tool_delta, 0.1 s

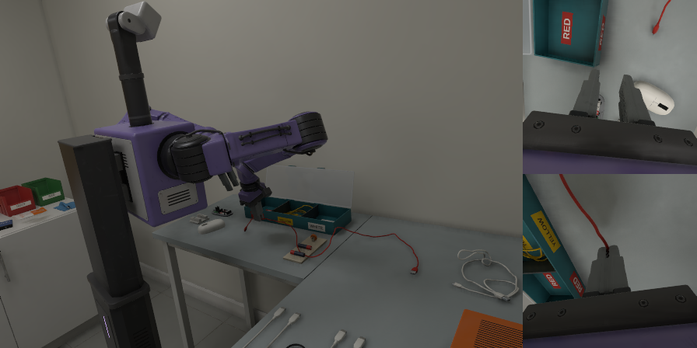R -68 490 1213, 8 98 20, -65 20 -74, 2. L -166 412 1380, 31 95 0, -61 20 -76, 29. Base. Camera 573, -3 26 96, 99 12 0

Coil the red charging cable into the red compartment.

R520507535497502499498 L500500500 B500500500
